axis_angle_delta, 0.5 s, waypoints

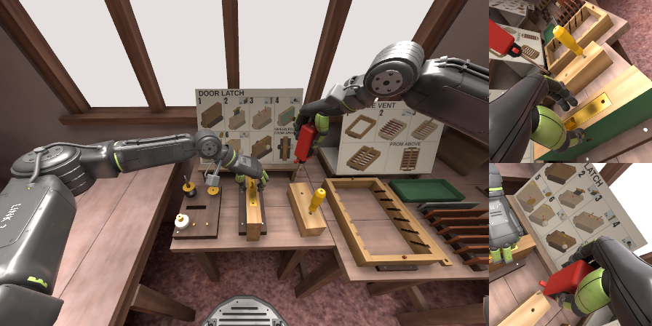R 485 -174 323, 0 0 -100, 86 51 0, 36, tips 15 20 124, 21 71 126, 4 72 126, -12 71 122, -28 67 109. L 451 -26 151, 8 -9 -99, -1 100 -9, 36, tips 15 -21 124, 24 -71 125, 6 -72 125, -10 -40 62, -22 -40 55. Base. Head 0 43. Camera 106 -1 592, 72 0 -69, 0 -100 0

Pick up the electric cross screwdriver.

right position: 0.0 0.0 0.1; rotation: -0.92 -0.39 -0.01 0.1; gripper: 2.2; thumb: 0.1 2.8 -0.8; index: -0.1 -1.7 -0.4; middle: 0.0 -0.9 -0.2; ring: 0.0 -0.5 -0.1; little: 0.0 0.0 0.0
left position: -1.4 3.5 4.1; rotation: 0.25 0.24 0.94 4.4; gripper: 2.2; thumb: 0.0 -0.8 0.0; index: 0.0 0.6 0.0; middle: 0.0 0.6 0.1; ring: 0.0 0.0 0.4; little: 0.1 0.2 0.5
base: 0.0 0.0 0.0
